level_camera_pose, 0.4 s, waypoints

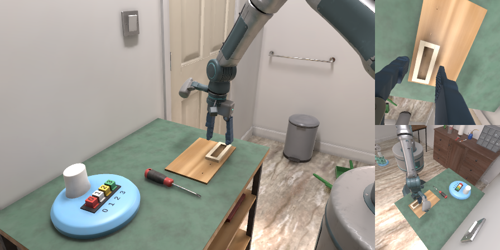R 89 477 903, -9 100 4, -87 -9 49, 61. Base. Camera 551, 0 43 90, 100 -1 0
R522619476491600504413491549061 B500500500

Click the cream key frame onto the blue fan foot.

R524621477491599505413490549061
